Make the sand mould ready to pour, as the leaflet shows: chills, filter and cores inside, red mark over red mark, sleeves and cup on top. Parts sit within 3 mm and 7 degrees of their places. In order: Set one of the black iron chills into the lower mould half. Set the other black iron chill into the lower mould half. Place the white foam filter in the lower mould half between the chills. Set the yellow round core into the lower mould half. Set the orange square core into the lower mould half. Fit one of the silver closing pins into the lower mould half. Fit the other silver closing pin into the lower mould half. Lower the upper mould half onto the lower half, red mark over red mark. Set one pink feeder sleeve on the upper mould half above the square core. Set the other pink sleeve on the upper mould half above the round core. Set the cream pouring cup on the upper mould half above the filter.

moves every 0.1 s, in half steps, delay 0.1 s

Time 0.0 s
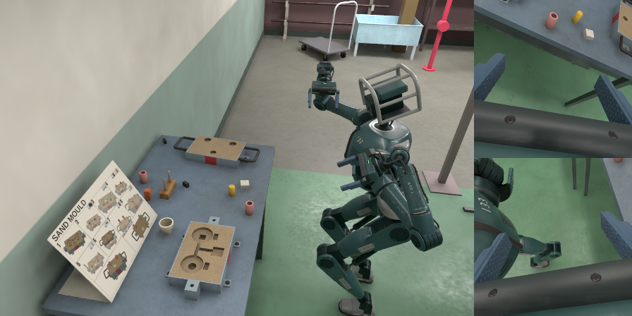C533 R597688639489557419401500513110e618718723 L595704529418554518509482598110e666735484

hold
R500494500 L500494500
R500482500e500482500 L500482500e500482500
R500466500e500466500 L500466500e500466500
R500452500e498454499 L500452500e498452499
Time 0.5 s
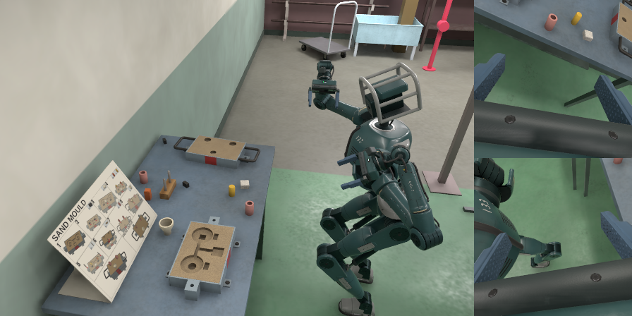C533 R597685639489557419401500513110e618717723 L595701529418554518509482598110e666734483

R500448500e498450499 L500448500e495446497
R500454500e498454499 L500454500e497454498
R500458500e500458500 L500458500e500458500
R500456500e500456500 L500456500e500456500
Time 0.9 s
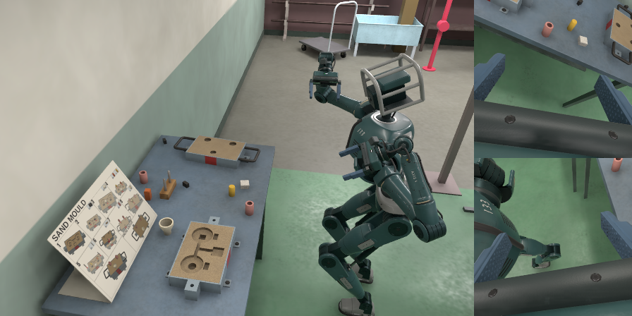C533 R597675639489557419401500513110e618707723 L595691529418554518509482598110e665723483

R500458500e502458501 L500460500e502460501
R500472500e502468504 L500472500e507472504
R500488500e503486502 L500488500e509488505
R500498500
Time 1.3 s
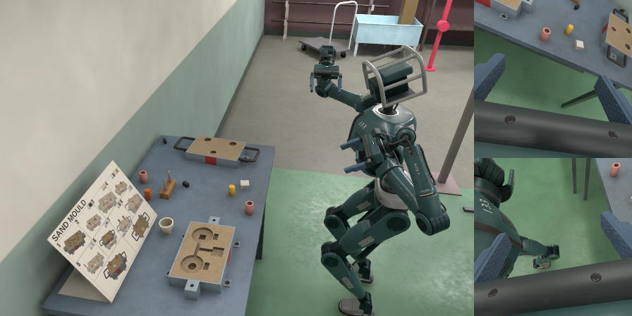C533 R597667639489557419401500513110e618698723 L595684529418554518509482598110e666715483

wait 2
L500498500
hold
L497498501502500501500
L494494499505498503500
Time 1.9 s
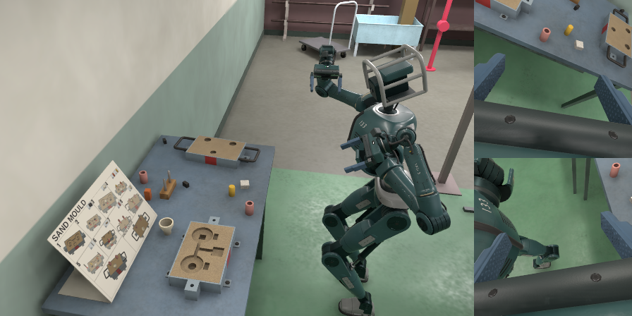C533 R597667639489557419401500513110e618698723 L595684529418554518509482598110e666715484

L486486496507494507500
L480480495513490510500
L473474495516488512500
L468466492521488515500e488498497
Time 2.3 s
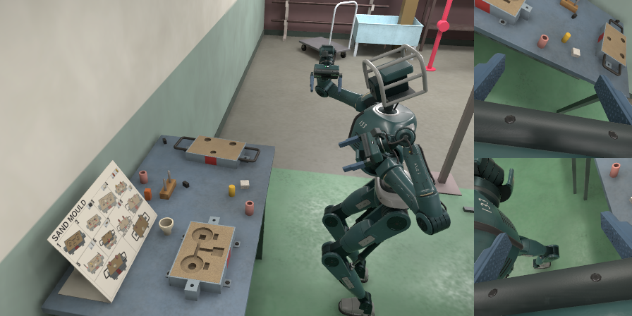C533 R597667639489557419401500513110e618698723 L592681528415549517506477597110e666715484

L462458488526486519500e484500495
L459452486528484522500e487500494
L456446487531484526500e487498494
L455438486535486531500e486498496
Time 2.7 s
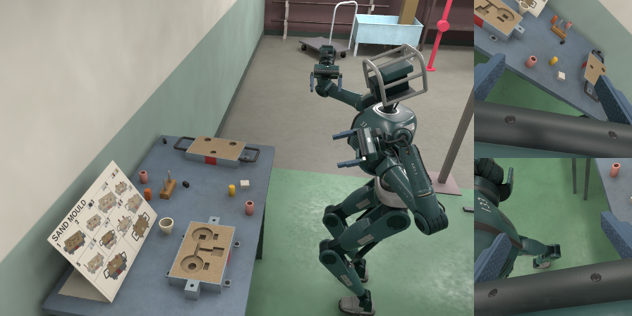C533 R597668639489557419401500513110e618698723 L585673526408535516501460592110e664714483

L456432484538488533500e489500495
L457428485539490536500e484498495
L461422487542494538500
L465418492543498541500
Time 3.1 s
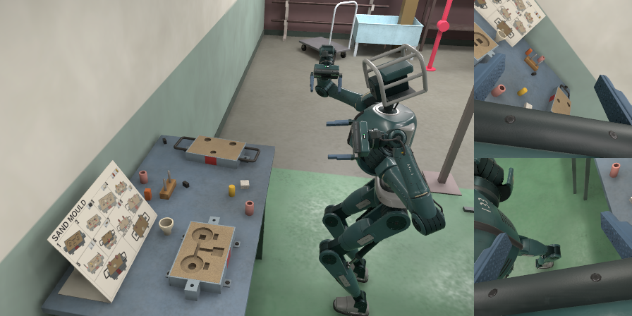C533 R597667639489557419401500513110e618698723 L575659523401509513505437578110e660713481

L470416495541504544500
L476418504538510545500e483498494
L483422513535518545500e480492497
L490428524530526542500e480494495
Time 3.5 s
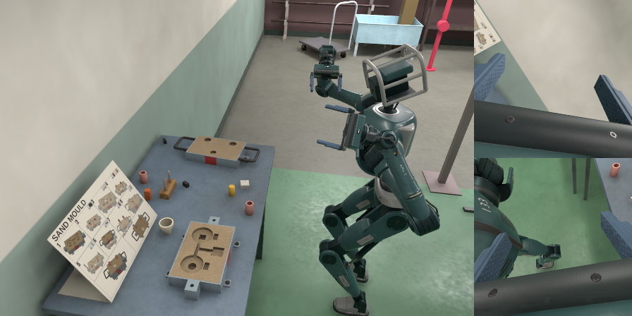C533 R597667639489557419401500513110e618698723 L568642523404475513528422555110e655712480

L497436536524534541500e477496495
L504448550519542538500e474498496
L509464565512548531500e474494496
L513480578501552524500e470492495
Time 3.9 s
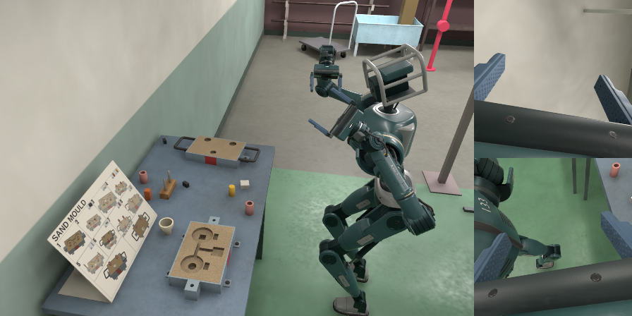C533 R597667639489557419401500513110e618698723 L567628530420446527560426529110e650711479

L518490589489550521500e460490496
L525498593479546522500
L527508597470540522500e452484498
L525522600463536517500e453482497
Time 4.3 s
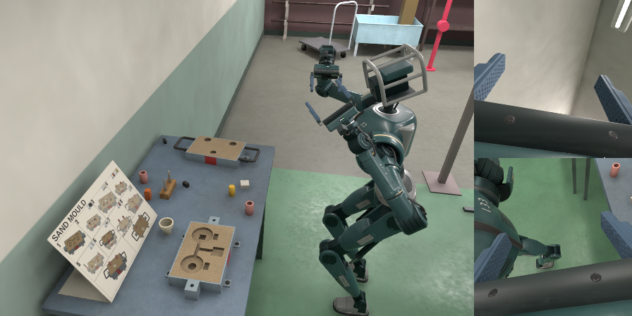C533 R597667639489557419401500513110e618698723 L570625545442437551577437510110e643709478

L521540603455532512500e451476500
L515556597451530507500e450478502
L505572590447524502500e451478503
L497584581446518497500e451476507
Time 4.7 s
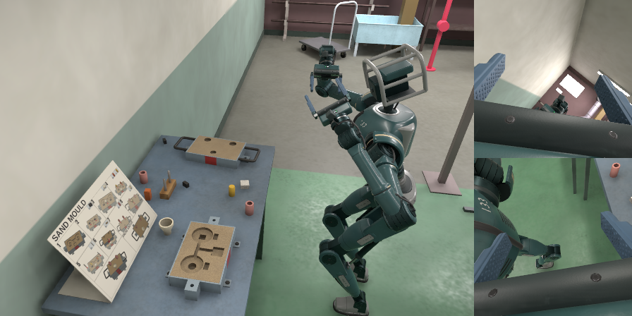C533 R597667639489557419401500513110e618698723 L576633569468454583586449504110e632705478

L487594570445512494500e455474508
L477600556441506492500e457474509
L468602541443498490500e459472510
L457600528444490489500
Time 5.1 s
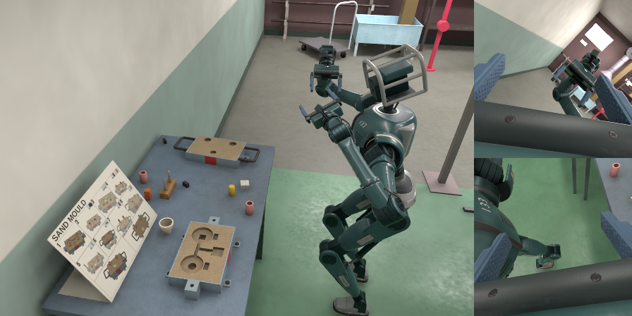C533 R597667639489557419401500513110e618698723 L575649582476486596585450514110e622700479

L449596513445482490500
L444588499447476491500
L440578486451472491500
L437566477457468494500e472472515
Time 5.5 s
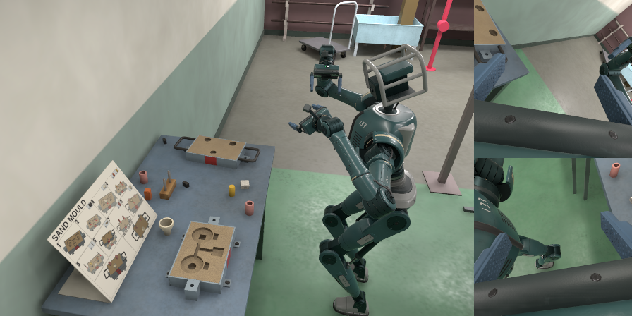C533 R597667639489557419401500513110e618698723 L566670587468527591579455541110e614694482

L436554470462464497500e474470515
L438542464465462500500e477470514
L440534460469462500500
L444520458472462504500
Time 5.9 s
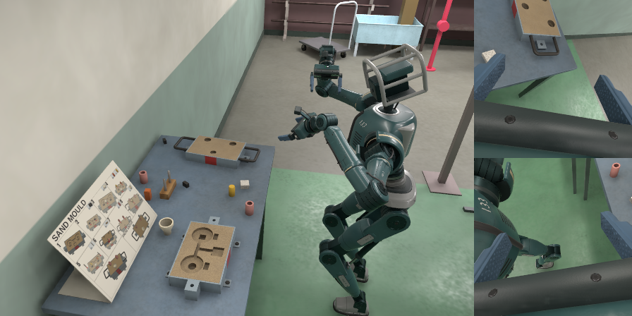C533 R597667639489557419401500513110e618698723 L551684581448555566562471573110e609689484

L449512457475464506500
L454504460481466507500
L460498461486468508500
L467494466488470509500
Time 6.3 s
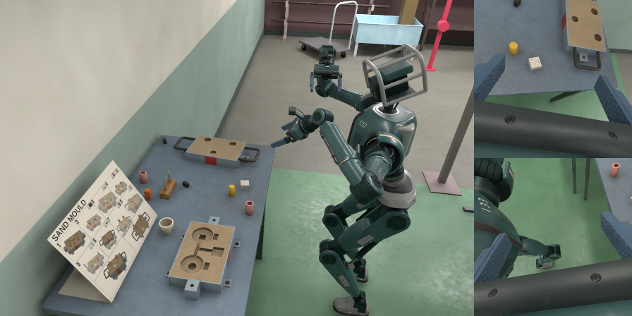C533 R597667639489557419401500513110e618698723 L540687572432562539541487590110e604684487

L472492469489474510500e491482511
L478490475490478508500e492482509
L482490480493482507500e493486507
L486492484497486505500e494492506
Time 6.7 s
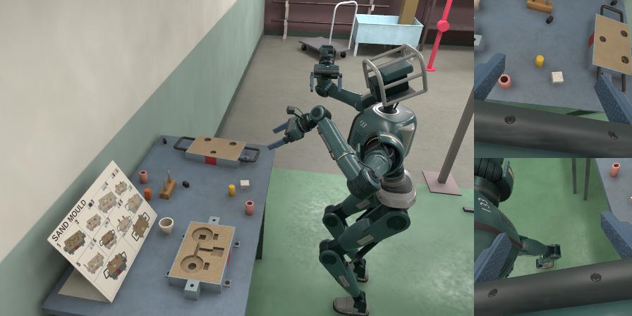C533 R597667639489557419401500513110e618698723 L533685566422560520523497597110e602681489

L490494489498490503500e498492503
L494496494498494503500
hold
hold
